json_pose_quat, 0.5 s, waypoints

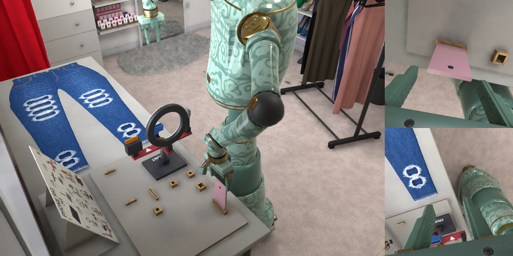R 340 -311 460, 0 0 -100, -96 -29 0, 41. L 177 366 177, -12 -5 -99, 40 -91 0, 85. Base. Camera 427 1258 1144, -13 -78 -61, -98 18 -2
{"right": {"position": [0.340, -0.311, 0.460], "rotation": [0.001, 0.804, -0.595, -0.002], "gripper": 0.041}, "left": {"position": [0.177, 0.366, 0.177], "rotation": [0.011, 0.976, 0.206, -0.063], "gripper": 0.085}, "base": [0.000, 0.000, 0.000]}

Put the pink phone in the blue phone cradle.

{"left": {"position": [0.171, 0.362, 0.139], "rotation": [0.018, 0.974, 0.205, -0.098]}}
